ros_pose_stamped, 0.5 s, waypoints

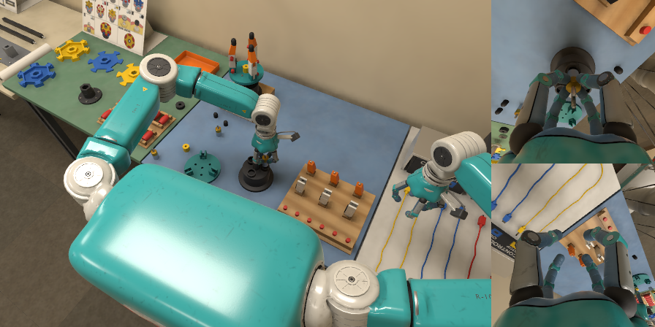R 370 -385 224, 0 1 -100, 0 100 1, 46, tips 0 -30 123, 29 0 123, 0 29 123, -29 0 123. L 428 31 111, 0 -2 -100, -39 -92 2, 16, tips 0 15 121, 15 0 121, 0 -14 121, -14 0 121. Base. Camera -127 -173 932, 51 25 -82, 42 -91 -2
right_pose: {position: {x: 0.3702, y: -0.3850, z: 0.2241}, orientation: {x: -0.001, y: -1.000, z: -0.003, w: 0.000}}
right_gripper: {position: 0.0460}
right_thumb: {thumb_x: 0.0000, thumb_y: -0.0300, thumb_z: 0.1228}
right_index: {index_x: 0.0294, index_y: 0.0000, index_z: 0.1232}
right_middle: {middle_x: 0.0000, middle_y: 0.0294, middle_z: 0.1232}
right_ring: {ring_x: -0.0294, ring_y: 0.0000, ring_z: 0.1232}
left_pose: {position: {x: 0.4277, y: 0.0307, z: 0.1106}, orientation: {x: 0.980, y: -0.198, z: 0.000, w: 0.011}}
left_gripper: {position: 0.0156}
left_thumb: {thumb_x: 0.0000, thumb_y: 0.0153, thumb_z: 0.1211}
left_index: {index_x: 0.0146, index_y: 0.0000, index_z: 0.1214}
left_middle: {middle_x: 0.0000, middle_y: -0.0137, middle_z: 0.1209}
left_ring: {ring_x: -0.0144, ring_y: 0.0000, ring_z: 0.1212}
base: {forward: 0.0000, left: 0.0000, turn_left: 0.000}

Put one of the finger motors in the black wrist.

right_pose: {position: {x: 0.3703, y: -0.3852, z: 0.2240}, orientation: {x: -0.001, y: -1.000, z: -0.003, w: 0.000}}
right_gripper: {position: 0.0464}
right_thumb: {thumb_x: 0.0000, thumb_y: -0.0301, thumb_z: 0.1227}
right_index: {index_x: 0.0297, index_y: 0.0000, index_z: 0.1233}
right_middle: {middle_x: 0.0000, middle_y: 0.0298, middle_z: 0.1233}
right_ring: {ring_x: -0.0297, ring_y: 0.0000, ring_z: 0.1233}
left_pose: {position: {x: 0.4279, y: 0.0309, z: 0.0933}, orientation: {x: 0.980, y: -0.198, z: 0.000, w: 0.011}}
left_gripper: {position: 0.0008}
left_thumb: {thumb_x: 0.0000, thumb_y: -0.0008, thumb_z: 0.1120}
left_index: {index_x: -0.0105, index_y: -0.0010, index_z: 0.1044}
left_middle: {middle_x: 0.0000, middle_y: 0.0103, middle_z: 0.1049}
left_ring: {ring_x: 0.0106, ring_y: -0.0010, ring_z: 0.1052}
base: {forward: 0.0000, left: 0.0000, turn_left: -0.001}
